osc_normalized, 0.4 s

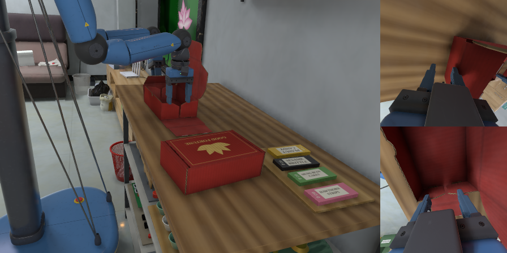R 481 -111 82, 2 0 -100, 100 5 2, 66. L 470 173 73, 2 -40 -92, 5 -91 40, 40. Base. Camera 129 -1119 431, 35 85 -39, 94 -35 7

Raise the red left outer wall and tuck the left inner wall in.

[0.000, 0.000, 0.000, 0.000, 0.000, 0.000, -0.40, 0.011, -0.162, 0.109, -0.070, -0.007, -0.004, 0.15, 0.000, 0.000, 0.000]
